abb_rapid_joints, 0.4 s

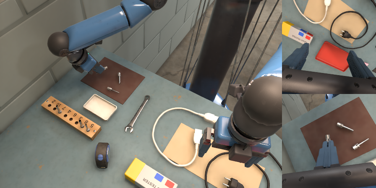R joints 53 11 69 -8 -109 -16, 242 -477 56, -40 30 -87, 60 80 0, 1. L joints -28 33 72 0 -105 28, 562 -42 229, 0 0 -100, 0 100 0, 94. Torso joints 845. Base. Camera 799 -189 745, -57 -12 -82, -23 97 1
T_ROB_R: MoveAbsJ [52.6,11.1,69.1,-8.3,-109.0,-16.1], vmax, fine, tool0;
T_ROB_R: g_MoveTo 1.4;
T_ROB_L: MoveAbsJ [-28.1,33.3,71.8,0.0,-105.0,28.1], vmax, fine, tool0;
T_ROB_L: g_MoveTo 94.0;
Set_torso [845.0];
Set_base [0.0,0.0,0.0];

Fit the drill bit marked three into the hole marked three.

T_ROB_R: MoveAbsJ [52.0,7.4,77.7,-4.4,-105.4,-18.8], vmax, fine, tool0;
T_ROB_R: g_MoveTo 0.0;
T_ROB_L: MoveAbsJ [-28.1,33.3,71.7,0.0,-105.0,28.1], vmax, fine, tool0;
Set_base [0.1,0.2,0.0];
